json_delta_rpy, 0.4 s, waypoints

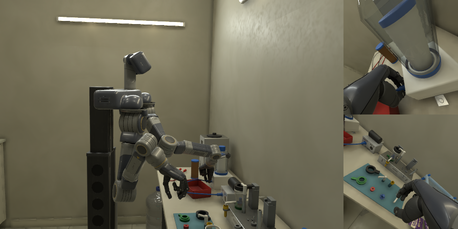R 269 -371 194, 1 0 -100, 99 16 1, 23, tips 15 28 124, 24 66 126, 7 66 125, -10 40 66, -21 40 59. L 471 240 48, 6 4 -100, 34 -94 -2, 7, tips 12 -35 122, 24 -57 126, 5 -58 126, -10 -42 56, -22 -41 51. Base. Camera 274 -1431 622, -2 99 -10, 100 2 2

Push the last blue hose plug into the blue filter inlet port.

{"right": {"position": {"x": 2.0, "y": -0.2, "z": -0.8}, "rotation": {"roll": 0.1, "pitch": 0.2, "yaw": 0.0}, "thumb": {"thumb_x": 0.0, "thumb_y": 0.1, "thumb_z": 0.0}, "index": {"index_x": 0.0, "index_y": 0.1, "index_z": 0.0}, "middle": {"middle_x": -0.1, "middle_y": -0.2, "middle_z": 0.0}, "little": {"little_x": 0.3, "little_y": 0.0, "little_z": 0.0}}, "left": {"position": {"x": 15.0, "y": -8.5, "z": -1.6}, "rotation": {"roll": -0.5, "pitch": -1.3, "yaw": -1.5}, "grip": 0.00, "thumb": {"thumb_x": 10.2, "thumb_y": -41.7, "thumb_z": -24.9}, "index": {"index_x": -6.8, "index_y": 27.6, "index_z": -14.3}, "middle": {"middle_x": -1.2, "middle_y": 25.4, "middle_z": -15.4}, "ring": {"ring_x": 0.1, "ring_y": -1.6, "ring_z": -0.5}, "little": {"little_x": 0.4, "little_y": 0.0, "little_z": -0.2}}, "base": {"forward": -0.1, "left": -0.1, "turn_left": 0.0}}
